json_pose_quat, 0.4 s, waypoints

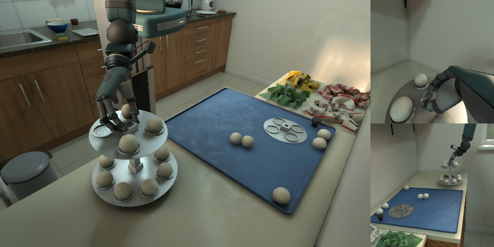R 376 -485 193, 52 -7 -85, -6 -100 4, 25, tips 16 25 125, 21 64 126, 4 66 125. Base. Camera 701 -770 494, -40 70 -59, 85 52 3
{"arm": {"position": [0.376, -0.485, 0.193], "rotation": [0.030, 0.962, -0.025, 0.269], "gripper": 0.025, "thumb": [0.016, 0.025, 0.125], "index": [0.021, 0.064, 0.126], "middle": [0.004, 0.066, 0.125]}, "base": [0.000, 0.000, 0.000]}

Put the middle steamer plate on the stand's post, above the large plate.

{"arm": {"position": [0.376, -0.484, 0.178], "rotation": [0.030, 0.962, -0.024, 0.271], "gripper": 0.010, "thumb": [0.018, 0.046, 0.119], "index": [0.020, 0.050, 0.121], "middle": [0.004, 0.060, 0.123]}}
